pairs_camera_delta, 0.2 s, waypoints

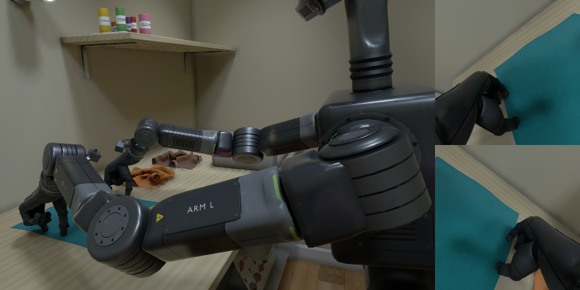R -309 150 999, 0 98 17, -92 -7 38, 29, tips 15 16 124, 15 77 125, 6 43 74, -10 40 66, -21 39 60. L -402 205 780, 5 95 30, 92 7 -38, 29, tips 15 -16 124, 15 -77 125, 6 -44 75, -10 -40 66, -21 -40 60. Base. Camera 1191, -2 -97 -24

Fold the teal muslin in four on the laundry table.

R: position x=+2 y=+6 z=+1 rotation rx=+0.0 ry=+0.1 rz=-0.1 grip=+1 thumb thumb_x=+0 thumb_y=+0 thumb_z=+0 index index_x=+0 index_y=+0 index_z=+0 middle middle_x=+0 middle_y=+0 middle_z=-1 ring ring_x=+0 ring_y=+0 ring_z=+0 little little_x=+0 little_y=+0 little_z=+0 | L: position x=+2 y=+7 z=+1 rotation rx=-0.1 ry=+0.1 rz=-0.2 grip=+1 thumb thumb_x=+0 thumb_y=+0 thumb_z=+0 index index_x=+0 index_y=+0 index_z=+0 middle middle_x=+0 middle_y=+0 middle_z=+0 little little_x=+0 little_y=+0 little_z=+0 | base forward=+0 left=+0 turn_left=+0.0
